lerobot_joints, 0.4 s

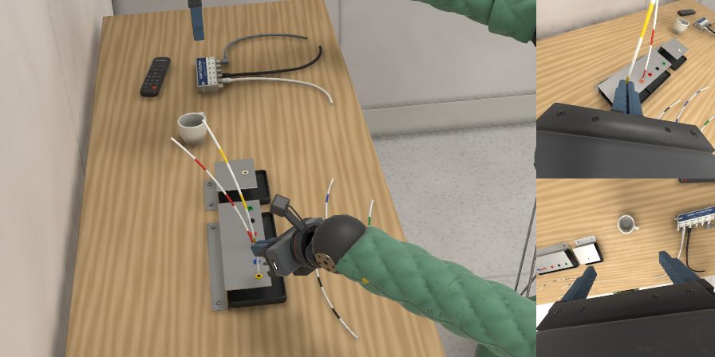R joints 100 36 -71 81 94 -116 48, 860 -218 298, 0 0 -100, 0 -100 0, 110. L joints 97 71 -94 115 102 -33 -11, 788 288 122, 54 -65 -53, -77 -64 0, 1. Torso joints 454. Camera 838 1412 1101, -5 -80 -60, -99 10 -5
{"right_j1.pos": 99.9, "right_j2.pos": 35.7, "right_j3.pos": -70.8, "right_j4.pos": 81.3, "right_j5.pos": 94.4, "right_j6.pos": -115.5, "right_j7.pos": 47.9, "right_grip.pos": 100, "left_j1.pos": 96.9, "left_j2.pos": 71.0, "left_j3.pos": -94.0, "left_j4.pos": 115.0, "left_j5.pos": 102.2, "left_j6.pos": -33.4, "left_j7.pos": -11.3, "left_grip.pos": 1, "t1.pos": 453.6}

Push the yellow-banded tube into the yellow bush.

{"right_j1.pos": 99.9, "right_j2.pos": 35.7, "right_j3.pos": -70.8, "right_j4.pos": 81.4, "right_j5.pos": 94.4, "right_j6.pos": -115.5, "right_j7.pos": 47.9, "right_grip.pos": 100, "left_j1.pos": 96.8, "left_j2.pos": 71.0, "left_j3.pos": -94.0, "left_j4.pos": 115.0, "left_j5.pos": 102.2, "left_j6.pos": -33.4, "left_j7.pos": -11.3, "left_grip.pos": 0, "t1.pos": 453.6}
